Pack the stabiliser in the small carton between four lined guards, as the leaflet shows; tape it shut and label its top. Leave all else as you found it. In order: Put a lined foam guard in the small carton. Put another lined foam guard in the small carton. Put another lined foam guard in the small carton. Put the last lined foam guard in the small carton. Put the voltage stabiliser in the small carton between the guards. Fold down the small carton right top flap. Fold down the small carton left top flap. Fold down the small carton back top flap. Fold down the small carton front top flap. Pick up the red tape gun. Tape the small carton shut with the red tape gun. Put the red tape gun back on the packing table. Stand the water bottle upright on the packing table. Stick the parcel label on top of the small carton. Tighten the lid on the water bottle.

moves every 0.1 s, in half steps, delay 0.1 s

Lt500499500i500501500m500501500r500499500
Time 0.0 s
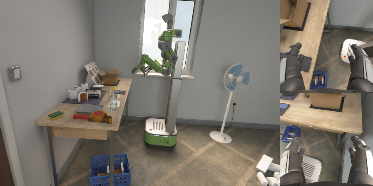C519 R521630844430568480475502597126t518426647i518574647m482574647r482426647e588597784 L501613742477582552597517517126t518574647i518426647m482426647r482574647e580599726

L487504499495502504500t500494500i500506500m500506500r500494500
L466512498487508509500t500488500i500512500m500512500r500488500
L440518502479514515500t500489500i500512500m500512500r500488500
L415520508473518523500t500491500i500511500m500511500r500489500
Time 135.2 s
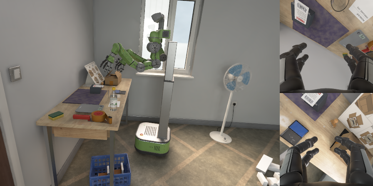C519 R437609741453587485433475570044t519470647i518530647m482530647r482470646e536583768 L422589642453587485558518421104t518560647i518440647m482440647r482560646e513582664

B469565583
B469565583
L504496505499500502500 B470564582
L504496505 B471563580
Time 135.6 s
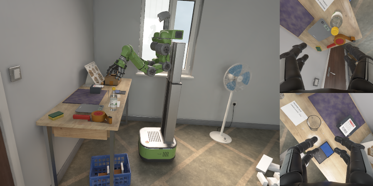C519 R446609688457587476419475554044t519470647i518530647m482530647r482470646e536583740 L453589588457587476574518435104t518560647i518440647m482440647r482560646e532582634

B471561578
B473559575
B474556572
B476554568
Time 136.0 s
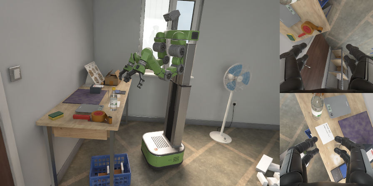C519 R468609636464587466409475534044t519470647i518530647m482530647r482470646e544583706 L497589539463587466587519454104t518560647i518440647m482440647r482560646e565583602

B478550563
B480546558
B482541553
B484537546
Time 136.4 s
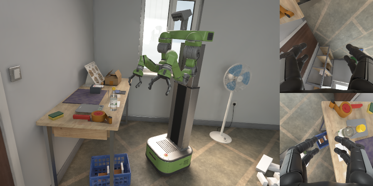C519 R495609597470587460405475516044t519470647i518530647m482530647r482470646e556583680 L542589508470587460594519471104t518560647i518440647m482440647r482560646e596583582

B486532540
B488527534
B491522527
B494516520
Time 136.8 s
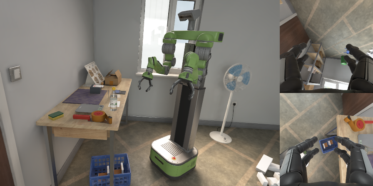C519 R518609573476587457403475503044t519470647i518530647m482530647r482470646e568583663 L576589491476587456597519483104t518560647i518440647m482440647r482560646e621583571

B496510513
B499504506
B502502501
B507503499
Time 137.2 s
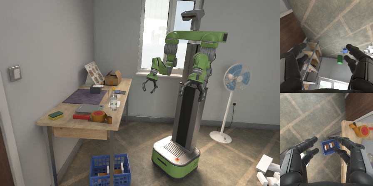C519 R524609568477587456403475500044t519470647i518530647m482530647r482470646e570583660 L585589488477587456597519487104t518560647i518440647m482440647r482560646e625583570

B513506500
B519509500
B524511500
B529514500
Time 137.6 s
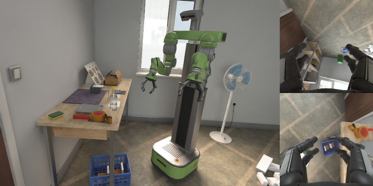C519 R521609563478587455403475500044t519470647i518530647m482530647r482470646e566583653 L581588483477586455597519487104t518560647i518440647m482440647r482560646e622583562

B534516500
B539518500
B544520500
B548522500
